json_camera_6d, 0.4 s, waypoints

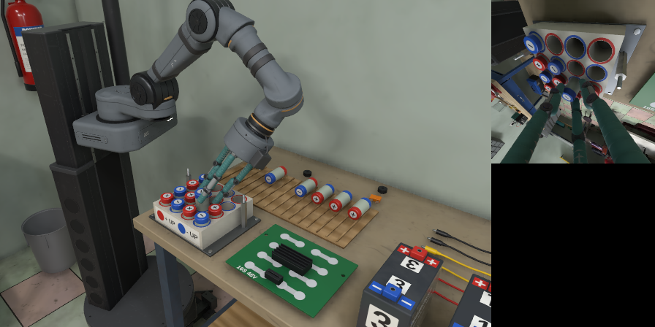R -90 74 884, -58 74 34, 81 49 32, 38. Base. Camera 563, 0 -89 -46
{"arm": {"position": [-0.090, 0.074, 0.884], "rotation": [-0.070, -0.460, 0.885, 0.813, 0.488, 0.318], "gripper": 0.038}, "base": [0.000, 0.000, 0.000]}

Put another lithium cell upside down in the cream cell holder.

{"arm": {"position": [-0.089, 0.085, 0.890], "rotation": [-0.070, -0.462, 0.884, 0.985, 0.111, 0.136], "gripper": 0.027}, "base": [0.000, 0.000, 0.001]}
